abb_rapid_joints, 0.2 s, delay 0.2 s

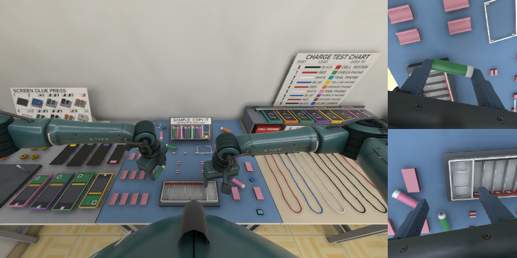R joints 81 33 -103 118 -106 77 77, 353 -90 80, 1 1 -100, -17 99 1, 80. L joints 87 41 -106 113 -101 74 -40, 398 146 90, 2 0 -100, 91 -41 1, 64. Torso joints 428. Base. Head 0 41. Camera 113 0 564, 75 0 -66, 0 -100 0
T_ROB_R: MoveAbsJ [80.7,33.4,-102.6,117.6,-105.8,77.5,77.1], vmax, fine, tool0;
T_ROB_R: g_MoveTo 79.5;
T_ROB_L: MoveAbsJ [86.7,40.7,-106.3,113.0,-100.7,74.0,-40.0], vmax, fine, tool0;
T_ROB_L: g_MoveTo 64.5;
Set_torso [427.9];
Set_base [0.0,0.0,0.0];
Set_head [0.0,41.3];

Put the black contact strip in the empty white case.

T_ROB_R: MoveAbsJ [76.6,47.8,-100.4,116.7,-108.2,75.8,103.2], vmax, fine, tool0;
T_ROB_L: MoveAbsJ [82.4,37.3,-108.0,121.3,-108.2,74.2,-3.1], vmax, fine, tool0;
T_ROB_L: g_MoveTo 62.0;
Set_torso [429.1];
Set_base [-0.2,0.0,0.0];
Set_head [-0.1,41.2];
